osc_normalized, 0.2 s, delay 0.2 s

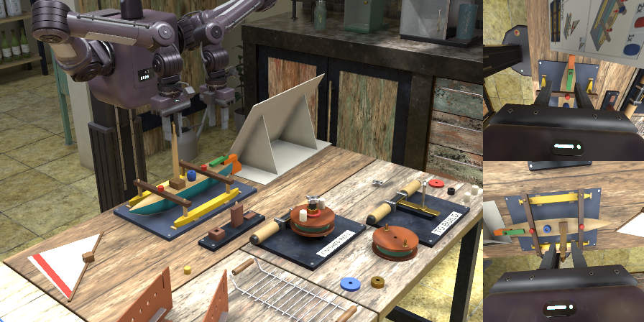R 391 -158 1040, 0 0 -100, 1 -100 0, 29. L 367 54 1002, 1 0 -100, 100 0 1, 43. Base. Camera 1602 -1200 1677, -61 67 -42, 75 66 -3

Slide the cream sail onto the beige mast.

[0.022, -0.005, 0.161, 0.002, -0.003, -0.014, 0.28, -0.003, -0.001, 0.004, 0.000, 0.000, 0.000, 0.21, 0.000, 0.000, 0.000]
